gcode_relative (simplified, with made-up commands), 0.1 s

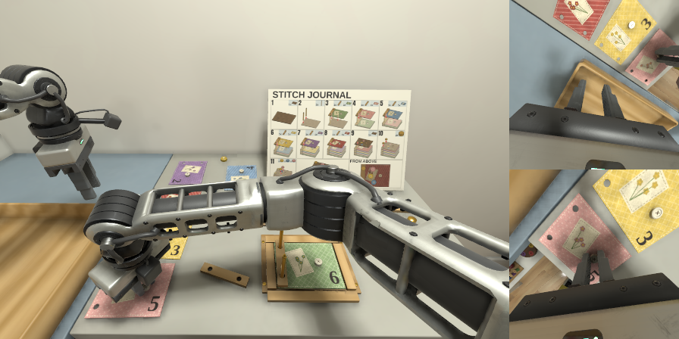R 381 161 22, 11 14 -98, 78 -62 0, 14. L 541 269 147, 0 0 -100, -99 -17 0, 30. Base. Head -10 36. Camera 127 -15 453, 80 -14 -58, -17 -99 0

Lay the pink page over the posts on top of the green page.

T1 G91 G1 X1.4 Y-3.1 Z18.8 A0.0 B0.0 C0.6 S0.2
